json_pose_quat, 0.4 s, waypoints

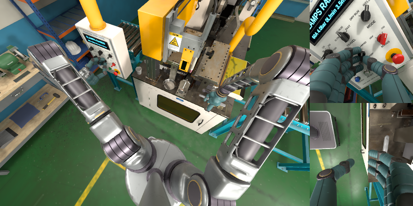R 688 -171 164, 7 4 -100, 100 -2 7, 50, tips 0 -41 232, 37 38 234, 0 38 235, -37 37 234. L 509 809 375, 100 0 1, 0 -75 -66, 5, tips 0 18 231, 37 -13 235, 0 -16 235, -37 -3 230. Camera 32 35 1124, 41 22 -89, 47 -88 0
{"right": {"position": [0.688, -0.171, 0.164], "rotation": [0.011, 0.713, 0.700, 0.041], "gripper": 0.050, "thumb": [0.000, -0.041, 0.232], "index": [0.037, 0.038, 0.234], "middle": [0.000, 0.038, 0.235], "ring": [-0.037, 0.037, 0.234]}, "left": {"position": [0.509, 0.809, 0.375], "rotation": [0.249, -0.659, 0.250, -0.664], "gripper": 0.005, "thumb": [0.000, 0.018, 0.231], "index": [0.037, -0.013, 0.235], "middle": [0.000, -0.016, 0.235], "ring": [-0.037, -0.003, 0.230]}}

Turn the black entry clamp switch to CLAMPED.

{"right": {"middle": [0.000, 0.037, 0.235], "ring": [-0.037, 0.038, 0.235]}, "left": {"position": [0.507, 0.810, 0.375], "rotation": [0.250, -0.659, 0.253, -0.663], "gripper": 0.021, "thumb": [0.000, 0.028, 0.231], "index": [0.037, -0.026, 0.234], "middle": [0.000, -0.026, 0.234], "ring": [-0.037, -0.018, 0.232]}}
